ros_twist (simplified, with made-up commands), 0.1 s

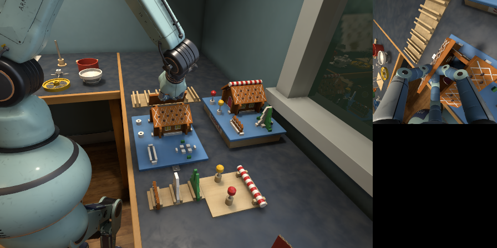R 221 -354 135, 57 23 -79, -73 -30 -62, 3, tips 0 -15 146, 6 4 145, -5 4 146. Base. Camera -493 -479 532, 81 6 -58, 11 -99 5

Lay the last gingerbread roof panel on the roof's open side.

twist: {linear: {x: -0.005, y: -0.001, z: -0.015}, angular: {x: -0.03, y: -0.06, z: -0.05}}
gripper: {position: 0.000}
thumb: {thumb_x: 0.000, thumb_y: 0.000, thumb_z: 0.000}
index: {index_x: 0.000, index_y: 0.000, index_z: 0.000}
middle: {middle_x: 0.000, middle_y: 0.000, middle_z: 0.000}
cmd_vel: {linear: {x: 0.000, y: 0.000}, angular: {z: 0.00}}
